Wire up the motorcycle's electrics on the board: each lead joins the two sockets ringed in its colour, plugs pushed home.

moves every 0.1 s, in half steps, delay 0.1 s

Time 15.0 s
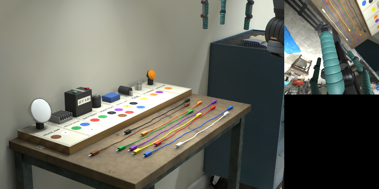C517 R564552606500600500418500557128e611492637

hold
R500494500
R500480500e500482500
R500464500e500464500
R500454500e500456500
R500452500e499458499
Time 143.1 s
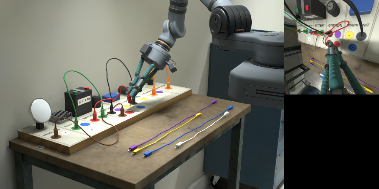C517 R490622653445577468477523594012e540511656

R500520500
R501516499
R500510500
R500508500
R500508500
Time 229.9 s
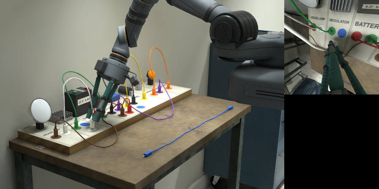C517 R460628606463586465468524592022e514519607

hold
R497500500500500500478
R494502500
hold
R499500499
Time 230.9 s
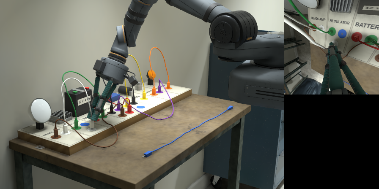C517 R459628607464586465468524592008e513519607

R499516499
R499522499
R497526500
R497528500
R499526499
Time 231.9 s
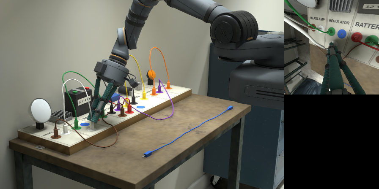C517 R459629607463586464468524592008e513521608

hold
hold
R499492499500500503515
R500494500
R500494500
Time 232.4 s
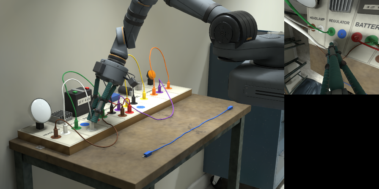C517 R459629606464586465468523592011e513520607

hold
R500502503497500500500
R501498501
R507478505
R512454508
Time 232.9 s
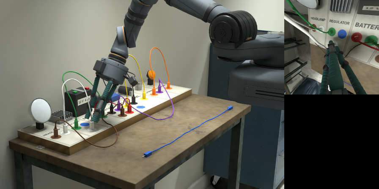C517 R459628607463586464468525592023e513519608

R516430515500504500500
R521414524501510499500
R528412537500514497500
R533422549500518497500
R537444566500520497500
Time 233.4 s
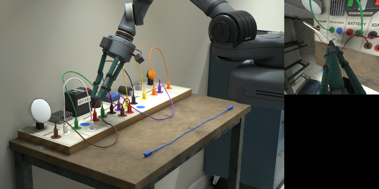C517 R465607613461586468476524594023e522505606

R541466582500520494500
R540492590499518496500
R536514591500518497500
R525544577500520497500
R512568559502520496500
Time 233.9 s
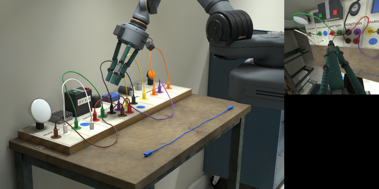C517 R475604635458588476494524597023e530500614

R498580534503514497500
R489576515
R487562501
R489544497
R493522495
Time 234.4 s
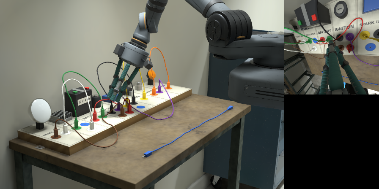C517 R474622641458588480502523597023e526512623

R497508497500502500500
hold
hold
hold
hold
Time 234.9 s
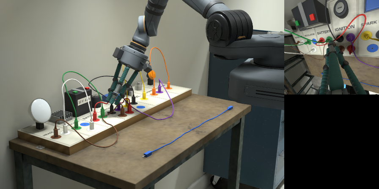C517 R474624641458588480503523597023e525514623

R496508498
R490518495501500499500
R483528493
R481530490501500499500
R481526490
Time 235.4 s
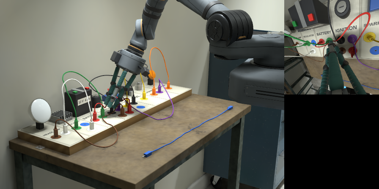C517 R471628640459589481503523597023e524517623

R482518492
R486512494501500499500
R490508495501500499477
R493504495
R496504496
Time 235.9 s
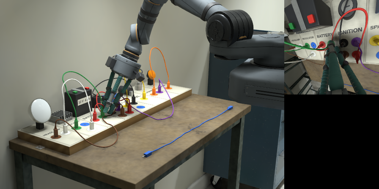C517 R468632639459590482503522598022e520520622

hold
hold
hold
hold
hold
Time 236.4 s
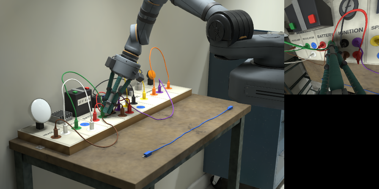C517 R467632638459589482503521598014e520521622

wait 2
R500496500497500500500
R501490499
R501484499
R501478499
R503474500
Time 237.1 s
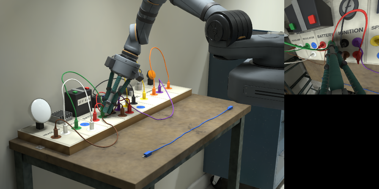C517 R467631638460590481503522597014e520520622

R503472500
R503478503
R499480501
R500476500
R501472499
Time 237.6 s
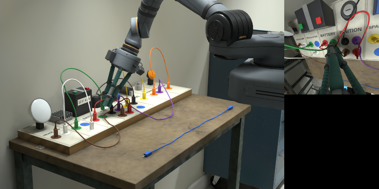C517 R467625638459589481503523597014e521516621

R501476501
R500482500
hold
R500498500
hold
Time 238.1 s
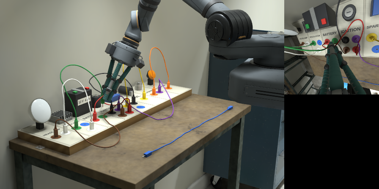C517 R468620638459589481503523597014e522512620

hold
hold
hold
hold
hold
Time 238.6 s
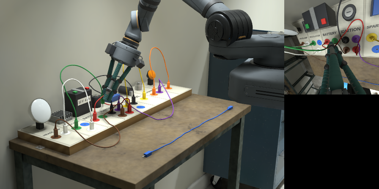C517 R468620638459589481503523597014e522512620

R487510504
R474520507500498500500
R477526507
R486528505501500501500
R494524502
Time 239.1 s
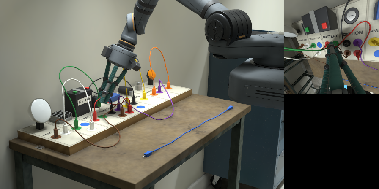C517 R464623639460589480502523597014e519516622

R500520500
R504514499
R509510498
R517506495
R522502491
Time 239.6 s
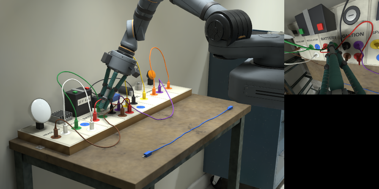C517 R464628640459589481503522597014e519519622

R527498492
R532500490
R533500489
R527500492
R506500498499500499500
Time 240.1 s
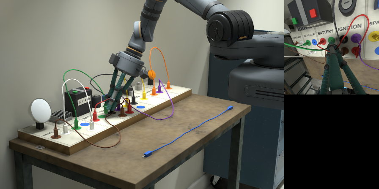C517 R471629637459589481503522597014e523517621

R484500506
R472498511
R474498510
R483498505
R492500500
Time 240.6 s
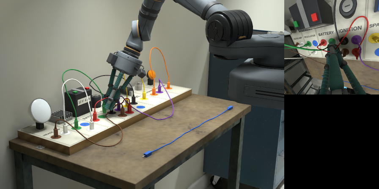C517 R468628638460589480503523597014e521518622

R496500501
R499500501
hold
hold
R500498500500492500500
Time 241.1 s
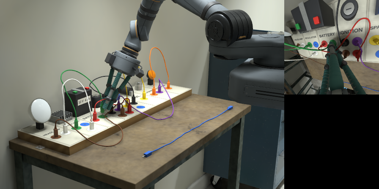C517 R467628638459589480503523597014e520518622

R499498501500484500500
R497500503500476500500
R500500503500470500500
R500500503501468501500
R500500503500468503500
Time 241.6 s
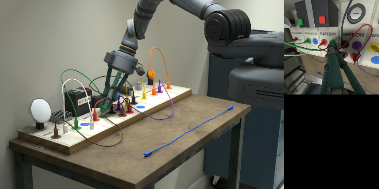C517 R467628639464589473483522596014e519520626

R499500501499468501500
R497498503500468500500
R497500503500466500500
R497500503500468500500
R497502503500470500500
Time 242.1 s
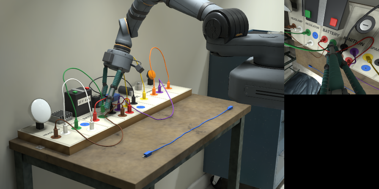C517 R467628639474589463455522586014e516524631

R499502501501472501500
R497502500501476501500
R497500500500482500500
hold
hold
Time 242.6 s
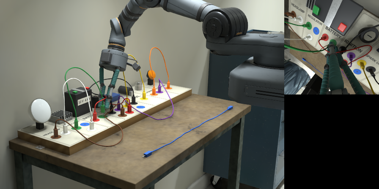C517 R466628640482589459437522575014e512529635

hold
hold
hold
hold
R499502501500498500500
hold
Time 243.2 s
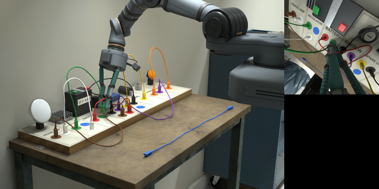C517 R466628640482589459437522575014e512529635

R499502501
R497504500
R499506499
R500508500
R500510500
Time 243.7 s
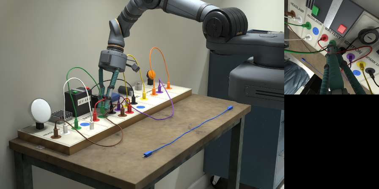C517 R465629640482589459437522574014e512530635

R500510500
R500510500
hold
hold
hold
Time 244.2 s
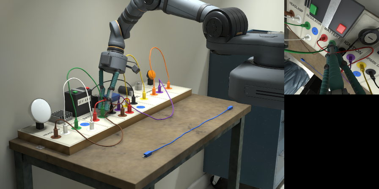C517 R466630640482589458437522574014e512531636

R500506500
R499510501
R500510503
R501510501501500499500
R500506500
R500502500501500499510
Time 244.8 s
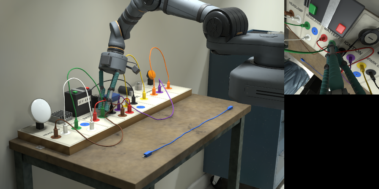C517 R466631640482589458437522574014e512532636

R499502501501500499505
hold
R500500500
hold
hold
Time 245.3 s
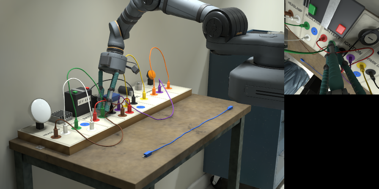C517 R465631640483590459437522574019e511531636

hold
R500494500
R499488499
R498484494
R498484491
R498486491
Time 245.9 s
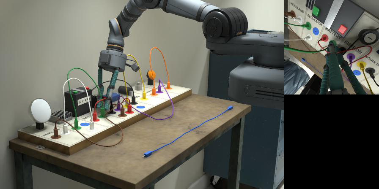C517 R465628639483590459437522574019e511530635

R498490494499500499480
hold
R500502500
hold
hold
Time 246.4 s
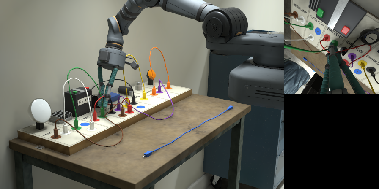C517 R465627638483589459437523574007e511528634

hold
R500502500
R500510500
R500518500
R500526500
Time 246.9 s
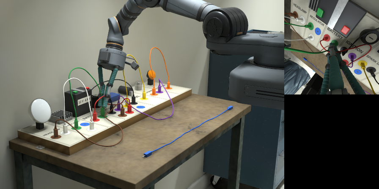C517 R465627638483589458437523574006e511528634

R499530499
R500532500e498520494
R500528500
R500530500
R500528500
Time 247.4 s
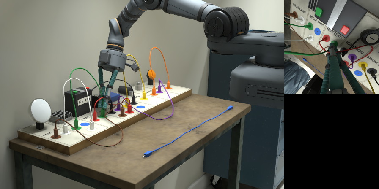C517 R465628638482589458437522574006e511531634

R500514500
R500502500
R500498500
hold
hold
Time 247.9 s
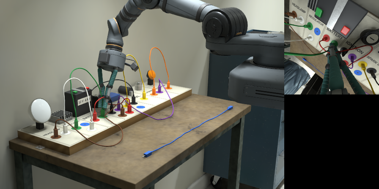C517 R465628638483590459437523574006e511530634

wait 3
R500496500
hold
hold
R501496501500500503517
hold
R501500501500500500500
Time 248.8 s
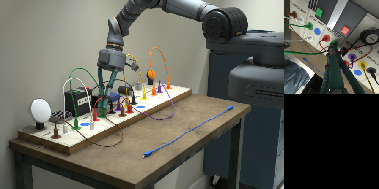C517 R465628639482589459437522575010e511529633

hold
hold
hold
hold
hold
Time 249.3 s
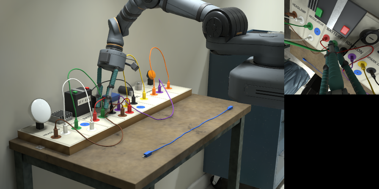C517 R465628639483590459437522574023e511529634

hold
hold
R501486504
R504462510
R508430515496504498500
R513402518488510495500
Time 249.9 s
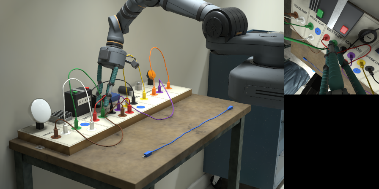C517 R465624640483590459437522575023e512527634

R526396511482520492500
R549396507477530489500
R578406500471538488500
R514492504500500503500 B500500500
R499502520511488506500
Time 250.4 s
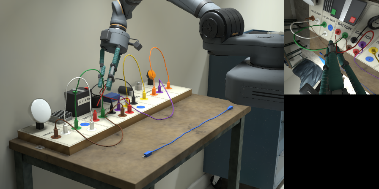C517 R469607632482581445454543578025e518516635

hold
hold
R511478522
hold
R514480519
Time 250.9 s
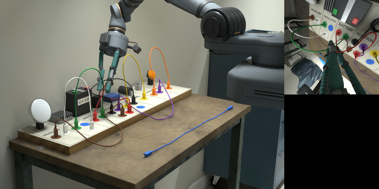C517 R467610632484583446448539576024e515519634

R512482519
R512482519
R510484518
hold
R509486516
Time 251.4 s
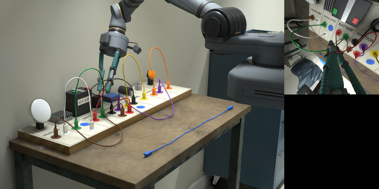C517 R467610632483583446448539576023e515519634

hold
R510486515
R509488513
R506490513
R502498509
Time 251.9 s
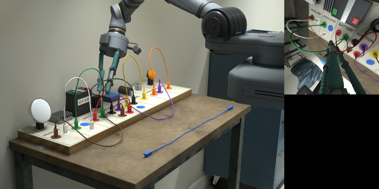C517 R467611632483583447448538576023e515520634

R501506504503502500537
R499510501
R499512499
R501510499
R507508499
